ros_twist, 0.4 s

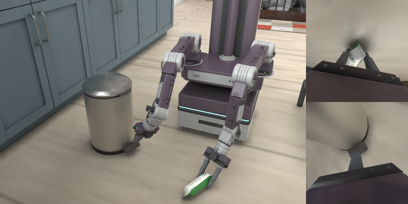R 513 -304 101, -11 -54 -83, -80 55 -25, 0. L 565 69 23, 59 -26 -77, 41 91 0, 52. Camera 1506 263 974, -78 -37 -50, -42 91 -2

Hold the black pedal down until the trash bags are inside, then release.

right_twist: {linear: {x: 0.000, y: 0.000, z: 0.000}, angular: {x: 0.00, y: 0.00, z: 0.00}}
right_gripper: {position: 0.000}
left_twist: {linear: {x: 0.003, y: -0.024, z: 0.062}, angular: {x: -0.07, y: 0.04, z: 0.08}}
left_gripper: {position: 0.042}
